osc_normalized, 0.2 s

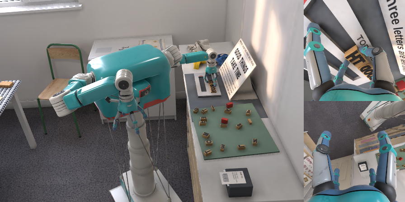R 445 -183 439, -1 0 -100, 0 100 0, 126, tips 0 -73 123, 72 0 123, 0 72 123, -72 0 123. L -149 685 31, 7 -2 -100, 30 95 0, 36, tips 0 24 123, 90 0 113, 0 -25 123, -90 0 114. Base. Camera 1445 -520 1288, -74 33 -58, 46 89 -8

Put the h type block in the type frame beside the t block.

[0.000, 0.000, 0.000, 0.000, 0.000, 0.000, -1.00, 0.000, 0.000, 0.000, 0.000, 0.000, 0.000, 0.000, 0.000, 0.000, 0.000, 0.000, 0.000, 0.000, 0.000, 0.000, 0.000, 0.000, 0.000, 0.66, 0.000, 0.000, 0.000, 0.000, 0.000, 0.000, 0.000, -0.007, 0.002, 0.010, 0.000, 0.007, 0.000, 0.000, 0.000]
